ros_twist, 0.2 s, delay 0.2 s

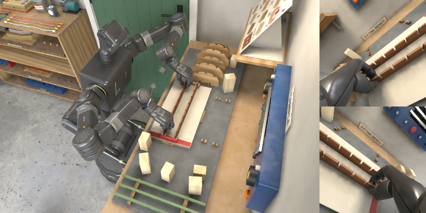R 445 -164 71, 3 1 -100, 100 0 3, 2, tips 15 38 124, 23 55 125, 6 55 125, -10 43 56, -22 42 51. L 445 124 73, 4 1 -100, -100 0 -4, 2, tips 15 -38 125, 24 -54 125, 7 -54 125, -10 -43 56, -22 -42 51. Base. Camera 755 -819 1071, -30 58 -76, 92 37 -8

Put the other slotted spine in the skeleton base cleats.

right_twist: {linear: {x: 0.000, y: 0.000, z: 0.000}, angular: {x: 0.00, y: 0.00, z: 0.00}}
right_gripper: {position: 0.000}
right_thumb: {thumb_x: 0.000, thumb_y: 0.000, thumb_z: 0.000}
right_index: {index_x: 0.000, index_y: 0.000, index_z: 0.000}
right_middle: {middle_x: 0.000, middle_y: 0.000, middle_z: 0.000}
right_ring: {ring_x: 0.000, ring_y: 0.000, ring_z: 0.000}
right_little: {little_x: 0.000, little_y: 0.000, little_z: 0.000}
left_twist: {linear: {x: 0.000, y: -0.001, z: -0.005}, angular: {x: 0.00, y: 0.00, z: 0.00}}
left_gripper: {position: 0.000}
left_thumb: {thumb_x: 0.000, thumb_y: 0.000, thumb_z: 0.000}
left_index: {index_x: 0.000, index_y: 0.000, index_z: 0.000}
left_middle: {middle_x: 0.000, middle_y: 0.000, middle_z: 0.000}
left_ring: {ring_x: 0.000, ring_y: 0.000, ring_z: 0.000}
left_little: {little_x: 0.000, little_y: 0.000, little_z: 0.000}
cmd_vel: {linear: {x: 0.000, y: 0.000}, angular: {z: 0.00}}
